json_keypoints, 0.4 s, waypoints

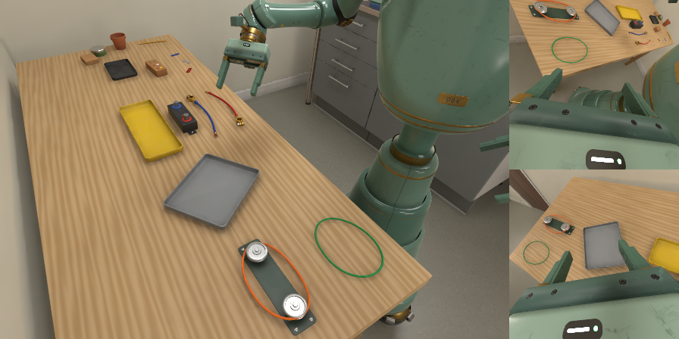R 185 -502 264, 79 -2 -61, -3 -100 0, 85. L 283 91 245, 1 -81 -59, -93 -22 29, 110. Camera 880 -214 676, -69 -23 -68, -33 94 2
{"right": {"points": [90.6, -499.3, 337.6, 187.0, -449.5, 264.2, 183.7, -554.5, 263.7]}, "left": {"points": [281.4, 187.9, 315.7, 222.2, 76.7, 263.4, 343.4, 105.5, 226.3]}}

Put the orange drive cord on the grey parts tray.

{"right": {"points": [156.9, -451.1, 290.9, 244.9, -396.2, 216.0, 254.9, -484.6, 215.8]}, "left": {"points": [281.6, 188.1, 315.6, 222.3, 76.8, 263.4, 343.5, 105.6, 226.2]}}
